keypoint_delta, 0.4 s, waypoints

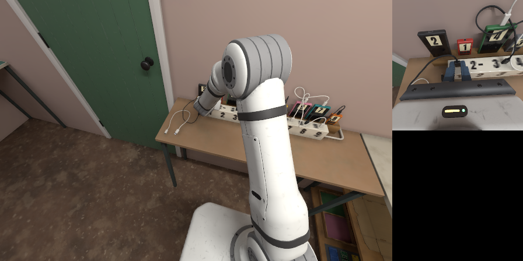R 82 585 661, 22 59 78, 96 0 -27, 14. Base. Camera 705, 0 78 62, 100 0 0

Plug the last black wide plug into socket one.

R502512512515501496488501504 B500500500
